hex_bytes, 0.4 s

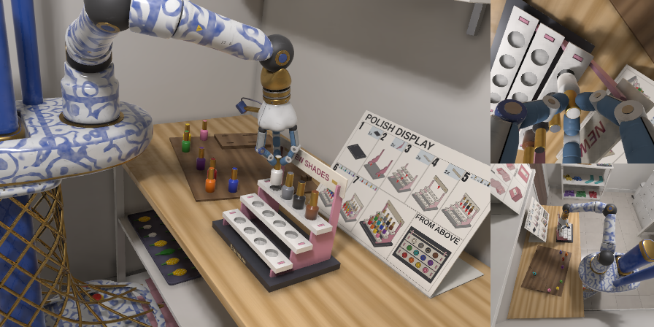R 118 429 958, 15 98 12, 84 -19 50, 10, tips 0 -13 145, 11 6 145, -12 6 145. Base. Camera 626, 4 42 90, 100 -10 0

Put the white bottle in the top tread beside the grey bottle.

7FA80387A800800800E6E800800800800800800800800800800800800
